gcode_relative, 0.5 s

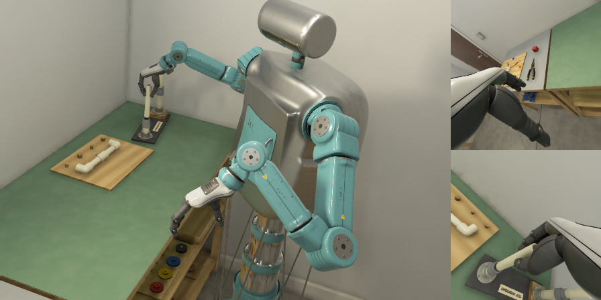R 280 -639 209, 2 -2 -100, 79 -62 2, 13, tips 15 31 124, 22 60 126, 5 59 126. L 393 277 265, 0 0 -100, -100 0 0, 96, tips 15 12 123, 21 -106 124, 4 -106 125. Base. Camera 771 1123 988, -39 -79 -48, -92 37 13

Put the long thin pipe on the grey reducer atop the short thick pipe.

T1 G91 G1 X0.6 Y0.7 Z-8.6 A0.0 B0.0 C0.0 S0.0
